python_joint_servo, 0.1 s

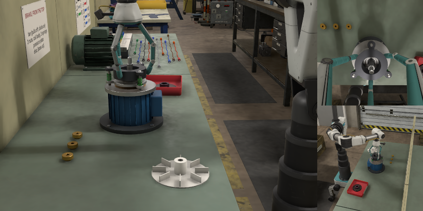R joints 113 46 -111 102 -78 82 -8, 502 -166 166, 0 0 -100, -49 -87 0, 93, tips 0 -49 198, 47 29 199, -46 29 199. Torso joints 328. Base. Camera 428 1027 466, -1 -95 -32, -100 1 -1
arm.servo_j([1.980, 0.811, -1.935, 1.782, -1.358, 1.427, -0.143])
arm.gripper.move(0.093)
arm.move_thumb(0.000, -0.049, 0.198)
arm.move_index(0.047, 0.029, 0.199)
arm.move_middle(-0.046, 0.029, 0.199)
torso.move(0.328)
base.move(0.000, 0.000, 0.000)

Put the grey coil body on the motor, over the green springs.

arm.servo_j([1.972, 0.810, -1.936, 1.783, -1.364, 1.420, -0.140])
arm.gripper.move(0.078)
arm.move_thumb(0.000, -0.008, 0.189)
arm.move_index(-0.009, -0.005, 0.181)
arm.move_middle(0.011, -0.003, 0.181)
